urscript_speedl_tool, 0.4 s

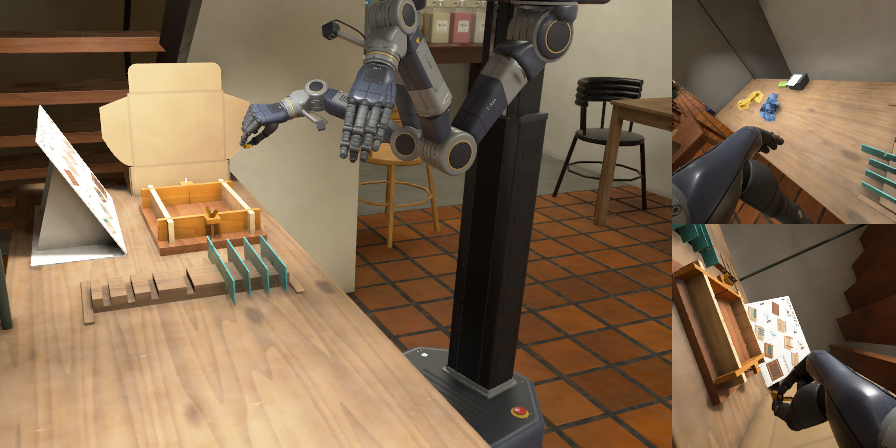R -233 407 1766, -64 77 5, -56 -42 -71, 2, tips 16 35 124, 16 58 126, 7 45 63, -10 43 56, -22 41 51. L 36 257 1120, -15 99 4, 17 -2 98, 96, tips 15 12 123, 21 -106 124, 4 -106 125, -13 -107 122, -28 -104 102. Base. Camera 1328, 1 34 94, 100 -3 0

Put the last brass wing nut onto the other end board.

speedl(in_tool([0.001, 0.001, 0.000, 0.00, 0.00, 0.00]), a=5) # right
rq_move(255) # right
set_thumb([0.000, 0.000, 0.000]) # right
set_index([0.000, 0.000, 0.000]) # right
set_middle([0.000, 0.000, 0.000]) # right
set_ring([0.000, 0.000, 0.000]) # right
set_little([0.000, 0.000, 0.000]) # right
speedl(in_tool([0.000, -0.001, 0.000, 0.00, 0.00, 0.00]), a=5) # left
rq_move(0) # left
set_thumb([0.000, 0.000, 0.000]) # left
set_index([0.000, 0.000, 0.000]) # left
set_middle([0.000, 0.000, 0.000]) # left
set_ring([0.000, 0.000, 0.000]) # left
set_little([0.000, 0.000, 0.000]) # left
set_base([0.240, 0.076, 0.004])
